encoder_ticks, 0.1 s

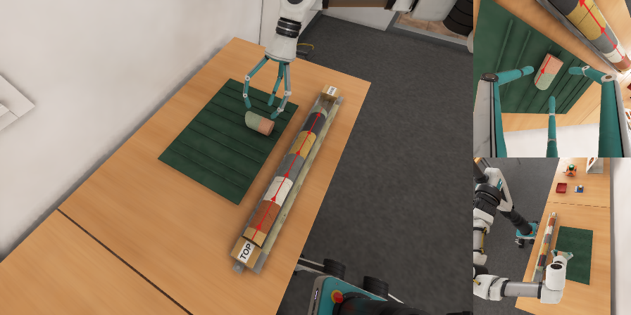R joints 122 76 -122 80 -59 78 95, 557 -418 85, 5 40 -91, 13 90 41, 84, tips 0 -52 200, 41 24 199, -41 23 199. Torso joints 231. Base. Camera 445 49 584, 21 -46 -86, -92 -39 -1
3430,2913,664,2956,1376,2939,3134,84,0,-52,200,41,24,199,-41,23,199,231,0,0,2048

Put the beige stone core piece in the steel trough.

3413,2910,660,2965,1377,2914,3135,84,0,-51,200,40,24,199,-41,23,199,231,0,0,2048
